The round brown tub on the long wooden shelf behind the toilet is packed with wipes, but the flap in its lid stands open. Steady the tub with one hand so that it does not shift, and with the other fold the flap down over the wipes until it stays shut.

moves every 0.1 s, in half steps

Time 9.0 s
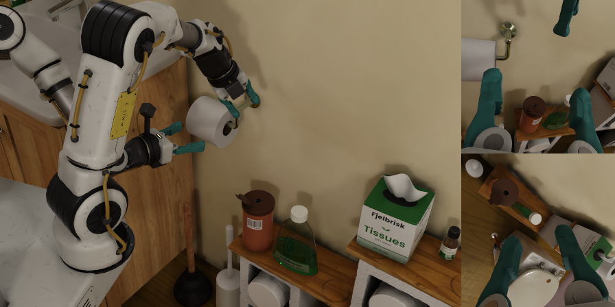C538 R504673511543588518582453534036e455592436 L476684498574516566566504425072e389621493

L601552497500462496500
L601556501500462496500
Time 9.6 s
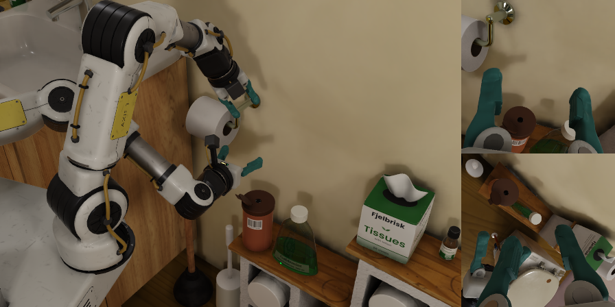C538 R504673511543588518582453534036e455592436 L503698500548512587588501452072e414652476

hold
hold
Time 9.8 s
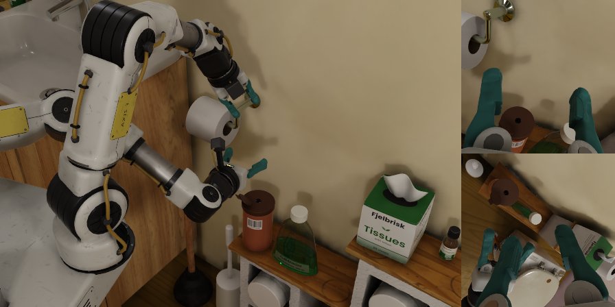C538 R504673511543588518582453534036e455592436 L504699500546513588589500454072e415654474

L497500499500500500500
hold
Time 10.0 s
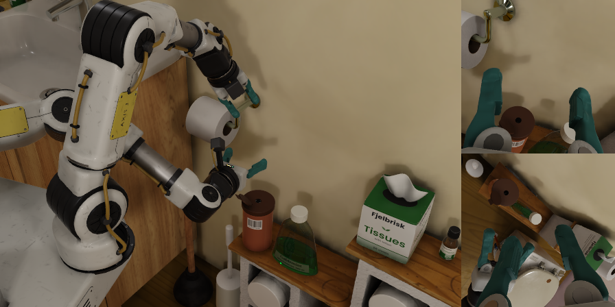C538 R503673511543588518582453534036e455592436 L504699500546513588589500454072e415654474

hold
R497500499 L499500498
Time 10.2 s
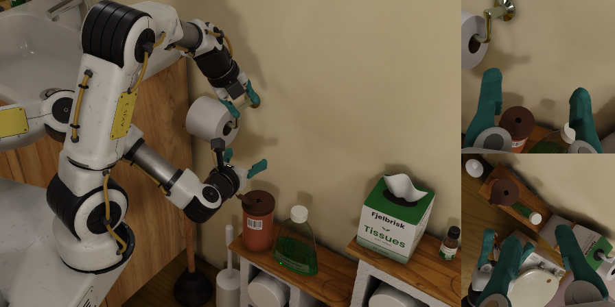C538 R504673511543588518582453534036e455592436 L504700500546513588589501454072e415654474

R497506499e503510501 L497508499e502508495
R497518499e503522501 L497518499e503518497
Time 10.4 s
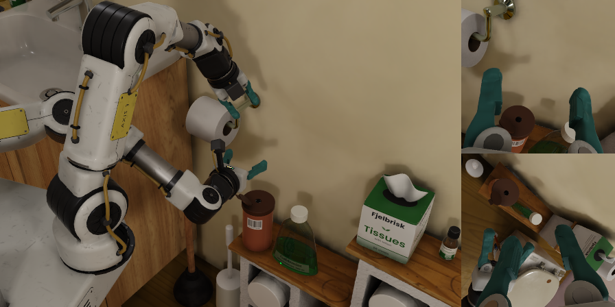C538 R504674511543588518582453534036e455593436 L504701500546513588589500454072e415654474

R497528499e503534501 L497528499e501530497
R497538499e501542502 L499538498e500542500
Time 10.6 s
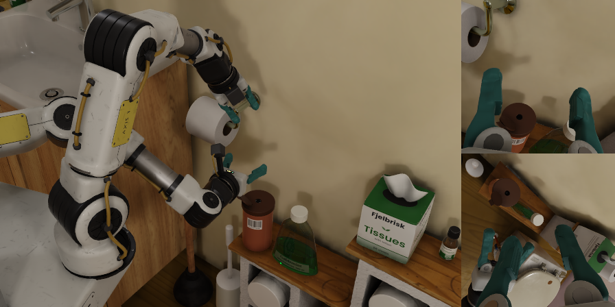C538 R503678511543588518582453534036e455596436 L504704500546513588589500454072e415657474

R497546499e502546504 L499548498e501550497
R497554499e504548505 L497552499e501554497
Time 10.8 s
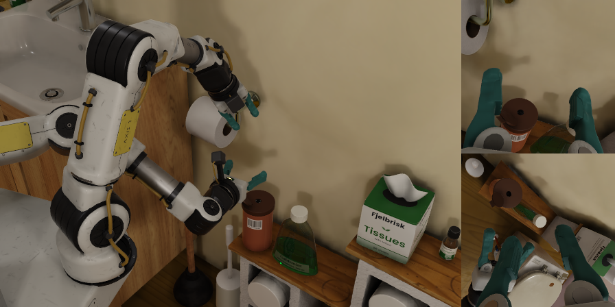C538 R503683511543588518582453534036e455600436 L505710500546513588589501454072e415662474

R497552499e504548505 L497550499e501552497
R497546499e503546503 L498544501e500548500
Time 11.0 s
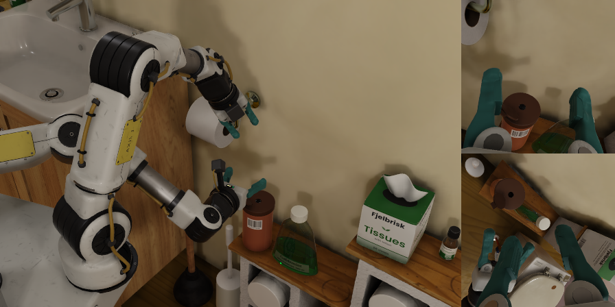C538 R503689511543588518582453534036e455605437 L504715500546513588589501454072e415667474

R497542499e501546502 L498542501e501546497
R497542499e501546502 L497542499e500546500
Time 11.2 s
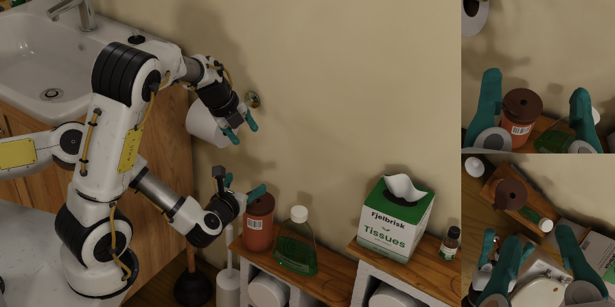C538 R503693511543588518582453534036e455609437 L504719500546513588589501454072e415672473

R498542501e501546502 L499542498e500546500
R500542500e503546501 L497542499e500546500
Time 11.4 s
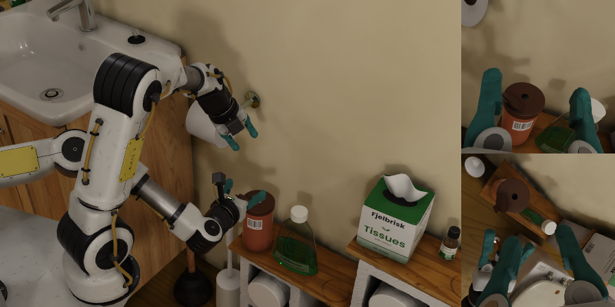C538 R503697511543588518582453534036e455614437 L505724500546513588589500454072e415676474

R499540498e502546499 L497540499e500544500
R499542498e500546500 L497542499e500546500
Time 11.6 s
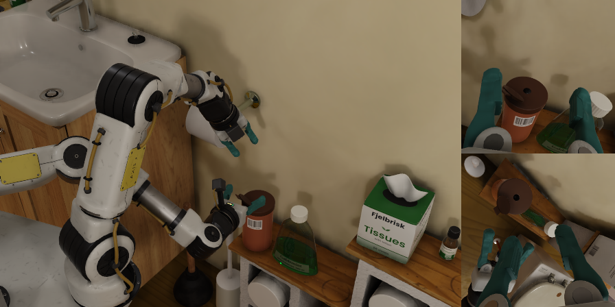C538 R504702511543588518582453534036e456618437 L504728500546513588589501454072e415681474

R497542499e501546502 L500544500e501548497
R497542499e501546502 L500542500e501546497
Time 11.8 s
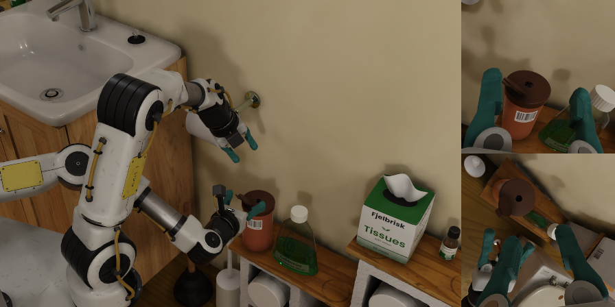C538 R503706511543588518582453534036e455623437 L505733500546513588589501454072e415685473

R497542499e500546500 L497542499e500544500
R497544499e501548502 L497544499e500548500
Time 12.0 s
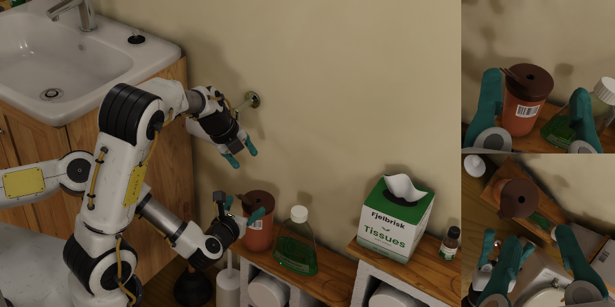C538 R503711511543588518582453534036e455628437 L504737500546513588589501454072e415690473

R497544499e503548501 L497544499e500548500
R499544498e503546501 L499544498e500548500
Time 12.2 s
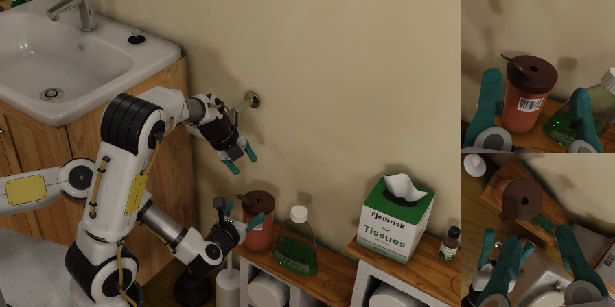C538 R503716511543588518582453534036e455632437 L504742500546513588589501454072e415694473

R499542498e501546502 L499542498e500546500
R498542501e501546502 L498542501e500546500
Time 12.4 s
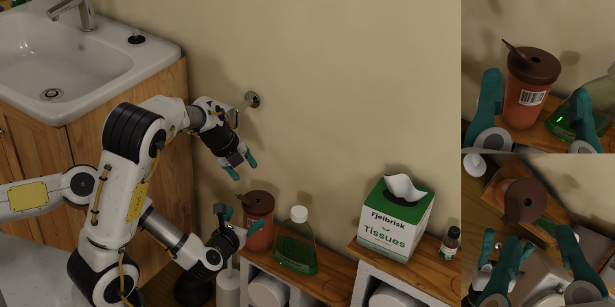C538 R503720511543588518582453534036e455637437 L505747500546513588589500454072e415699473

R498542501e501546502 L498542501e500544500
R497540499e500544500 L498540501e500544500
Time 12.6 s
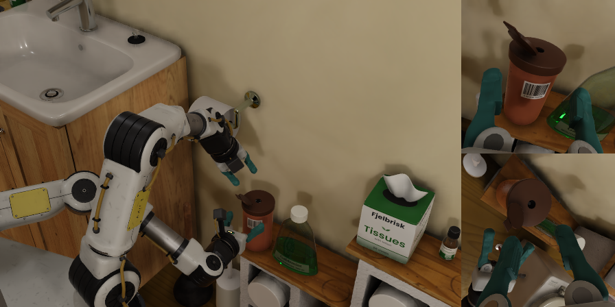C538 R503724511543588518582453534036e455641437 L504750500546513588589501454072e415703474

R497534499e499544498 L499534498e500540500
R499524498e498538496 L499524498e499532503
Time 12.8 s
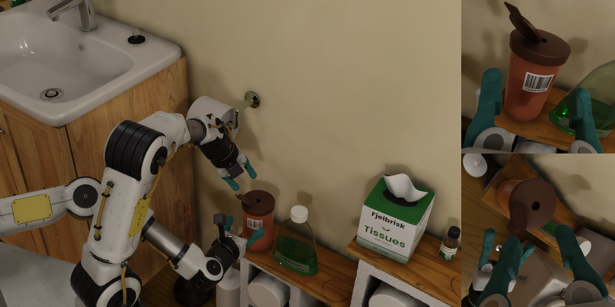C538 R503728511543588518582453534036e455646437 L504755500546513588589501454072e415707474

R499512498e499524498 L497514499
hold
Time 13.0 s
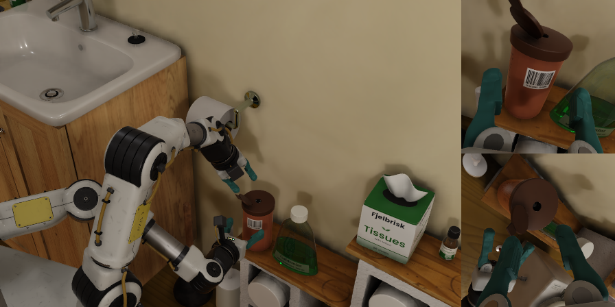C538 R503729511543588518582453534036e455648436 L504756500546513588589500454072e415710474

R497500499
hold
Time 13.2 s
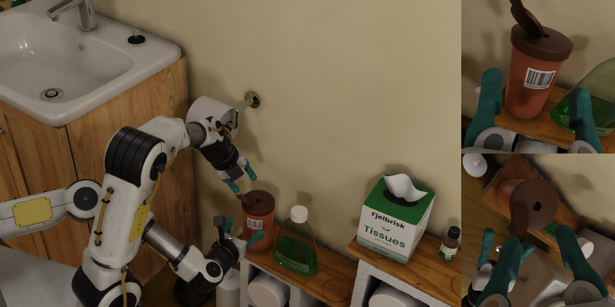C538 R503729511543588518582453534036e455648436 L504756500546513588589500454072e415710474

hold
hold
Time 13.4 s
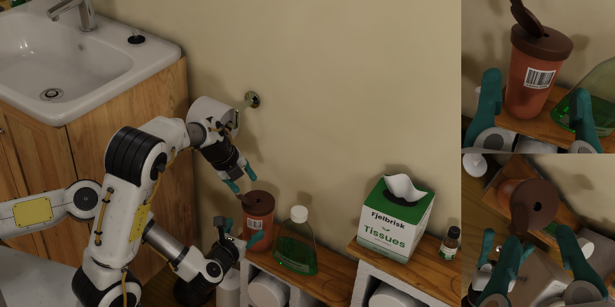C538 R503729511543588518582453534036e455648436 L504756500546513588589501454072e415710474

R493502499 L501528513500506500500
R488508497 L503558527500512500500
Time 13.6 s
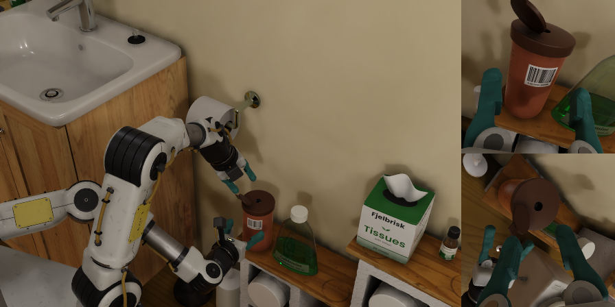C538 R503730511543588518582453534036e455648436 L505759501548513587588501452072e415711474

R484514498 L510572543500516500500
R485518496 L521568552501518497500
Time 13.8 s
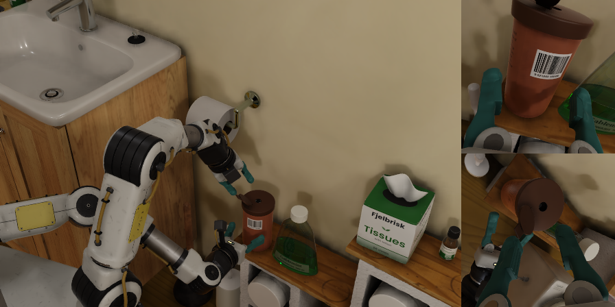C538 R501731511543588518582453534036e455648436 L506767506552513584585501447072e415715475

R488522497499502498500 L525550548501516497500
R492524497 L523532538500512500500
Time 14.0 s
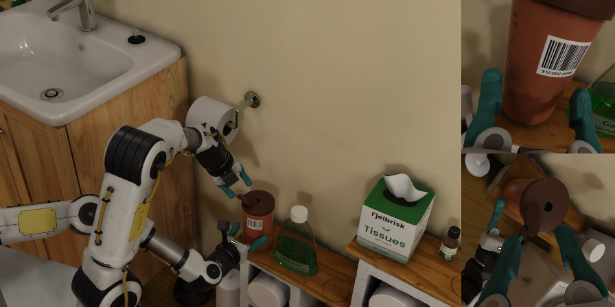C538 R500734510544588518581453534036e455649437 L509771511557512582582500443072e414721474

R496524500 L516514526
R499524498 L509504516500504500496
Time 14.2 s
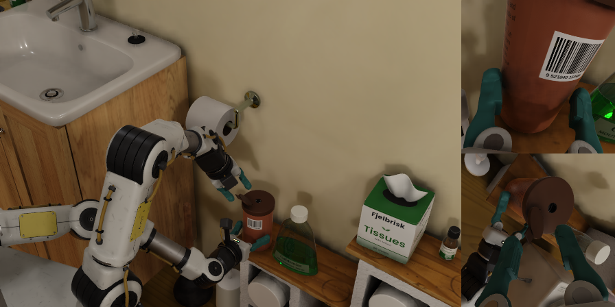C538 R500737510544588518582453533036e455649438 L510773513558512581581500442072e414723473

R500522500 L505500507
R500518500
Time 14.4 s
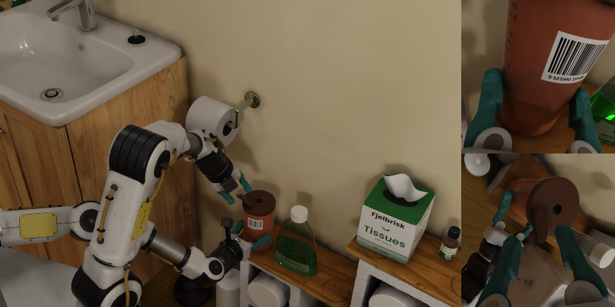C538 R500739510544588518581453534036e456650439 L511773514559512580581500441070e414724473

R499510498
hold
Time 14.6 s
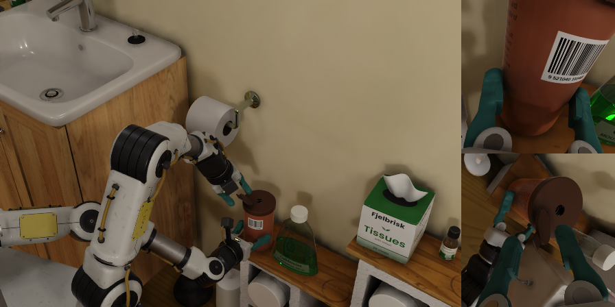C538 R500740510544588518582453534036e456650440 L511773514559512580581500441070e414724473

R497498499
R498498501
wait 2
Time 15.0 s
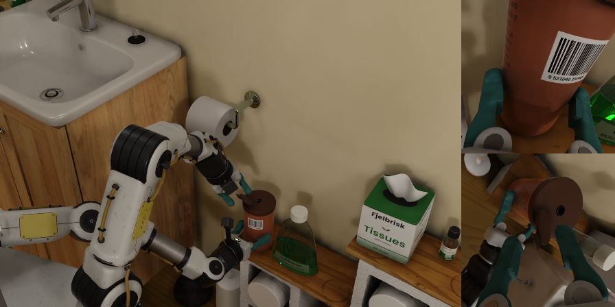C538 R500740510544588518582453534036e456650440 L511773514559512580581500441070e414724473

hold
R532490512
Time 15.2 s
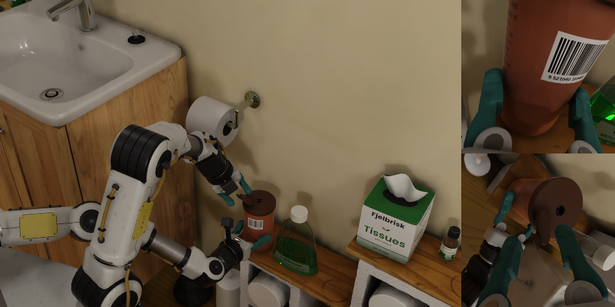C538 R501740511544588518581453534036e456650440 L511773514559512580581500441070e414724473

R561482524501500497500
R561482524
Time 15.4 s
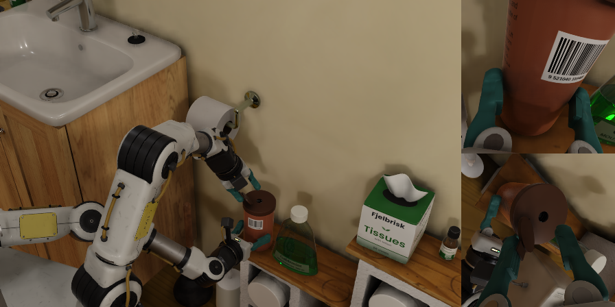C538 R508738513544588518581452533036e459652441 L511773514559512580581500441070e414724473

R545484517503500497500
R546492519502500495500
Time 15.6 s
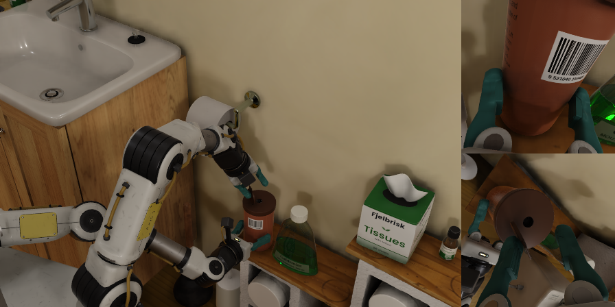C538 R512737515545587518581451533036e461653442 L511773514559512580581500441070e414724473

R556500523502500495500
R557510525502500495500
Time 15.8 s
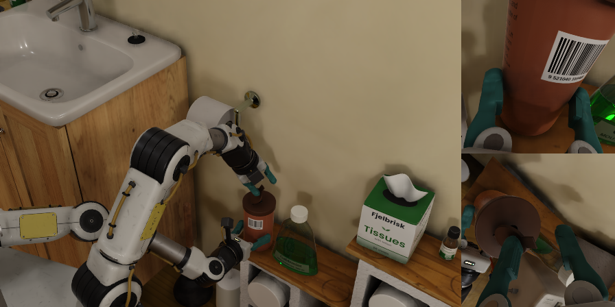C538 R518738518546587518580450533036e464655444 L511773514559512580581500441070e414724473

R551518521502500495500
R536524517
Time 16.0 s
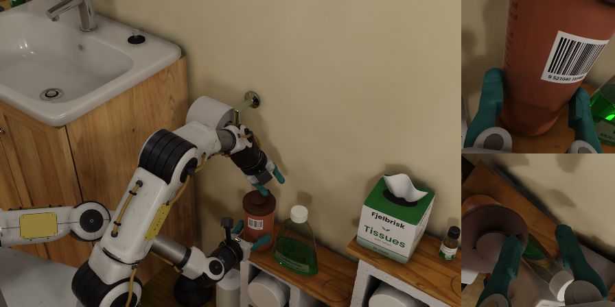C538 R523740520548586519580449533036e467658447 L511773514559512580581500441070e414724473

R525526511 L498498501500500500495
R512526503
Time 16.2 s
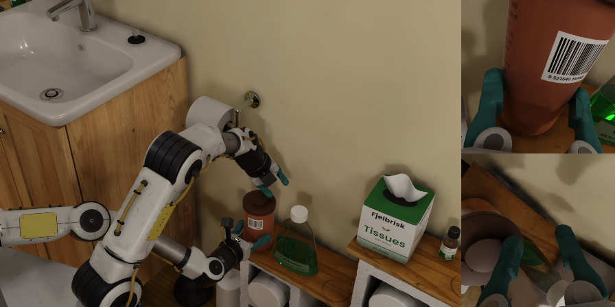C538 R525742521548586519579449533036e469660449 L511773514559512580581500441070e414724473

R503526501
R499530498
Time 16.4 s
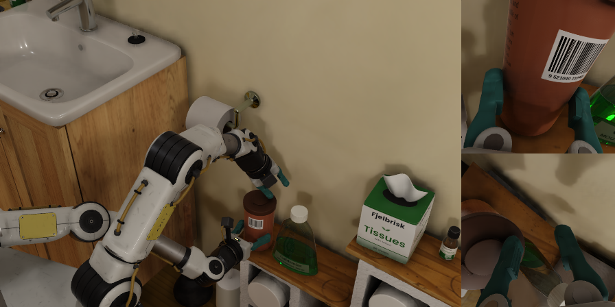C538 R525743521548586519579448532035e469661449 L511773514559512580581500441069e414725473

R499532498
hold
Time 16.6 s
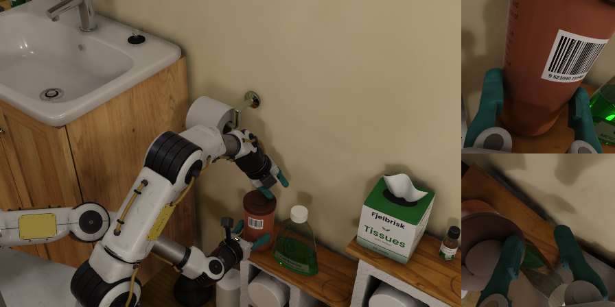C538 R525744521548585520579448532034e470661450 L511773514559512580581500441069e414725473

R502528499500500500500
L497498499500498500500
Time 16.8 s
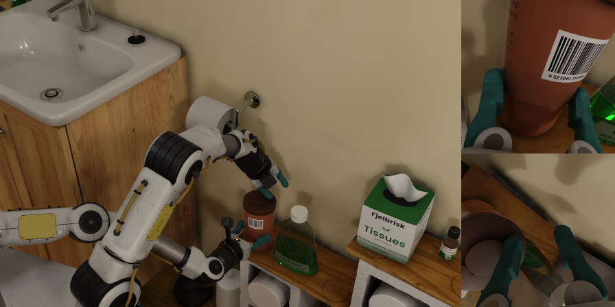C538 R525744521548586520579448532034e470661450 L511773514559512580581500441069e414725473

hold
hold
R502508499 L497498499500498500510
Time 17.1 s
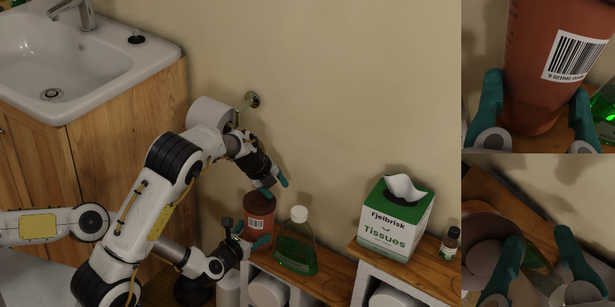C538 R525744521548586520579448532034e470661450 L511773514559512580581500441070e414725473

R502488499
R502466499501500497500
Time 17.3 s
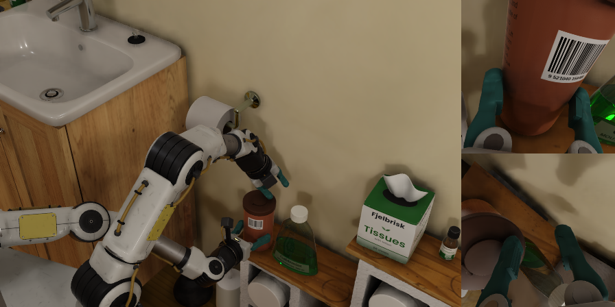C538 R525743521547586519580449533036e470661449 L511773514558512580581500441070e414724473

R498444501502500495536
R492434501502500495500 L496496495
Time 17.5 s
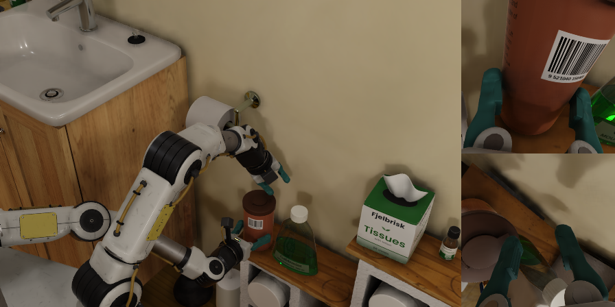C538 R525738521548585520579448533036e468659448 L511773514558512580581500441072e414724473

R486434504502500495500 L493492490
R483436505502500495500e486482482 L483482477
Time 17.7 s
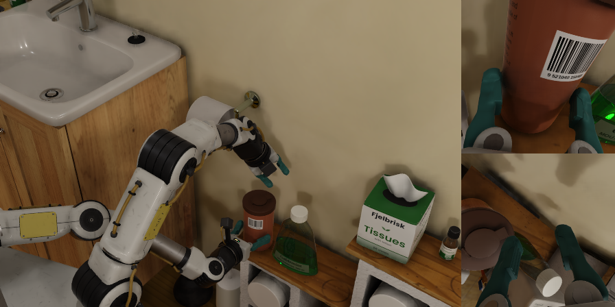C538 R524732521550584520578446532036e466657446 L510772513558512581581500442072e414723473

R477440508502500495500 L470466463
R473442508502500495500 L466442452500496500500
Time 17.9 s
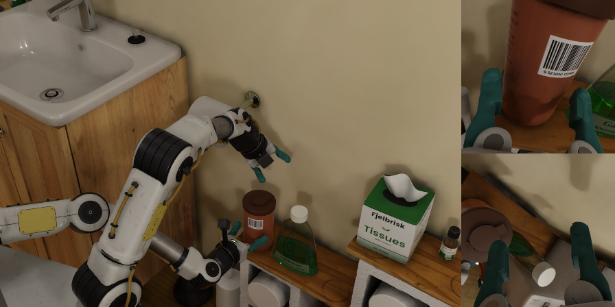C538 R522726522551583521577445532072e465656444 L508770509558512580581500441072e414718476

R467444510502500495500 L468420453500492500500
R462448512502500495500 L479406457500486500500
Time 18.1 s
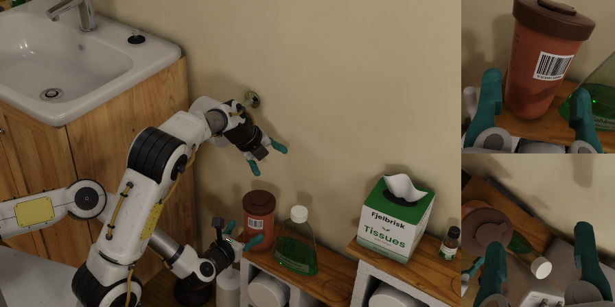C538 R519721523553582522576443531072e462654443 L505763505556512582582500443072e413711479

R459456516 L488404462502482499500
R463466514501500497500 L494410467502482499500
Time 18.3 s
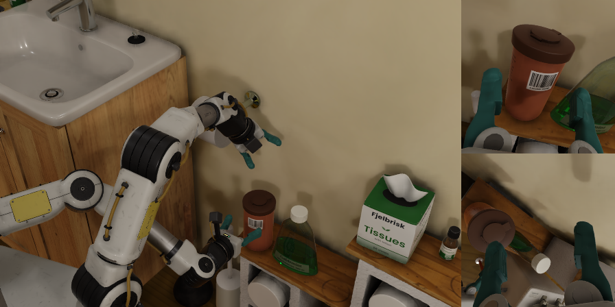C538 R515716525554581522575442531072e460653443 L503753501552512585585500448072e413705478

R472478510501500497500 L497426477500484500500
R485488505 L499452487500490500500
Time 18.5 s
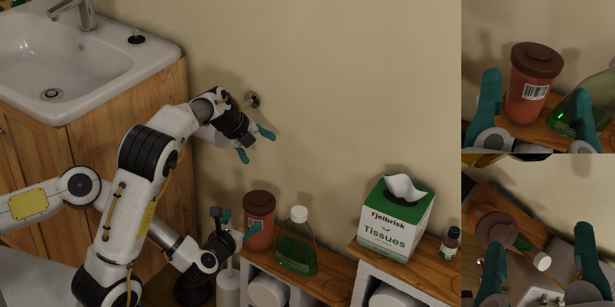C538 R512714526554581522575441531072e458652443 L503746498547512587588500453072e413702477

L499480494500494500500
R497498499
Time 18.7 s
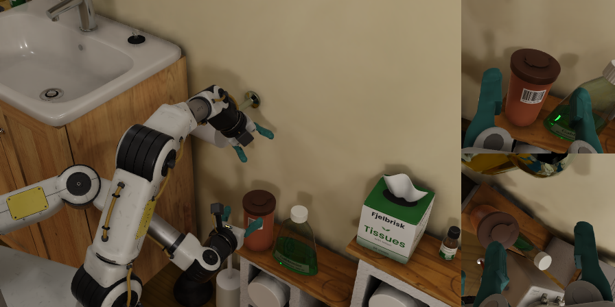C538 R512713526555581522575441531072e458652443 L503743498545512588589500454072e413701476

hold
hold
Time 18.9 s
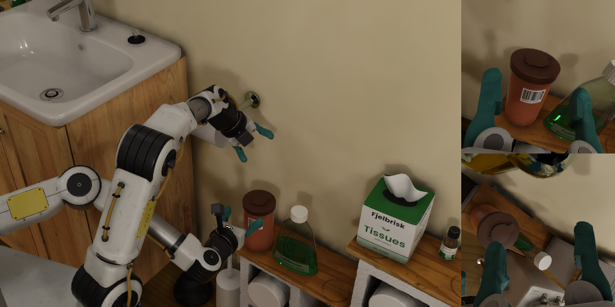C538 R512713526555581522575441531072e458652443 L503743498545513589589500455072e414702476

hold
hold
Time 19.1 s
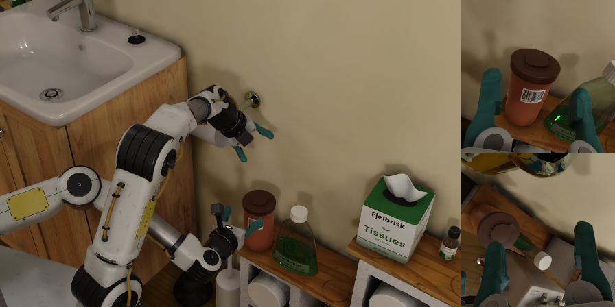C538 R512713526555581522575441531072e458652443 L503743498545512589589500455072e414702476

hold
hold
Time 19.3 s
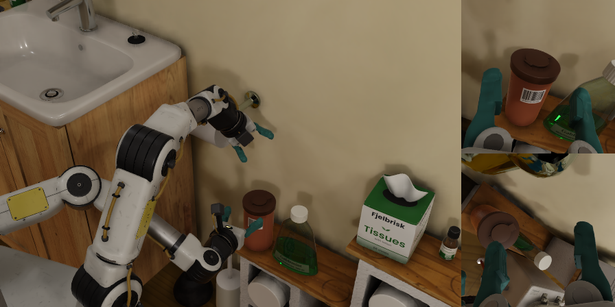C538 R512713526555581522575441531072e458652443 L503743498545512589589500455072e414702476

hold
hold
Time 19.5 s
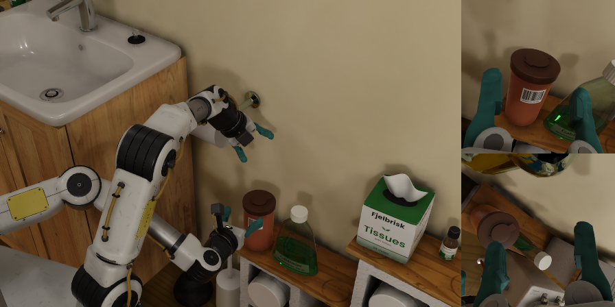C538 R512713526555581522575441531072e458652443 L503743498545512589589500455072e414702476

done
